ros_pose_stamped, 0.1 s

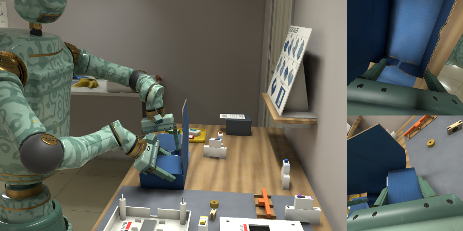R 546 -99 70, 76 29 -58, 0 -89 -45, 62. L 489 102 62, 19 1 -98, -98 -2 -19, 96. Base. Camera 680 -1213 533, -11 96 -25, 99 12 1
right_pose: {position: {x: 0.5462, y: -0.0993, z: 0.0699}, orientation: {x: -0.882, y: 0.097, z: -0.409, w: 0.211}}
right_gripper: {position: 0.0622}
left_pose: {position: {x: 0.4888, y: 0.1018, z: 0.0624}, orientation: {x: -0.712, y: 0.696, z: -0.064, w: 0.069}}
left_gripper: {position: 0.0960}
base: {forward: 0.0000, left: 0.0000, turn_left: 0.000}

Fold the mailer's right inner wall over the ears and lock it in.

right_pose: {position: {x: 0.5464, y: -0.1028, z: 0.0664}, orientation: {x: -0.882, y: 0.099, z: -0.403, w: 0.222}}
right_gripper: {position: 0.0852}
left_pose: {position: {x: 0.4886, y: 0.1013, z: 0.0542}, orientation: {x: -0.712, y: 0.698, z: -0.056, w: 0.056}}
left_gripper: {position: 0.0952}
base: {forward: 0.0000, left: 0.0001, turn_left: 0.001}
